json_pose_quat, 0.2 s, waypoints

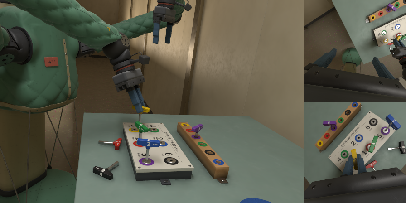R 702 -196 121, 50 2 -87, 4 -100 0, 12. L 638 62 324, 0 0 -100, 0 -100 0, 110. Camera 1025 -849 361, -38 88 -28, 90 43 11
{"right": {"position": [0.702, -0.196, 0.121], "rotation": [0.006, -0.966, -0.018, -0.259], "gripper": 0.012}, "left": {"position": [0.638, 0.062, 0.324], "rotation": [0.001, -1.000, -0.001, 0.001], "gripper": 0.110}}

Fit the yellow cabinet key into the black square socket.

{"right": {"position": [0.733, -0.216, 0.122], "rotation": [0.025, -0.961, -0.091, -0.260], "gripper": 0.000}, "left": {"position": [0.639, 0.062, 0.323]}}
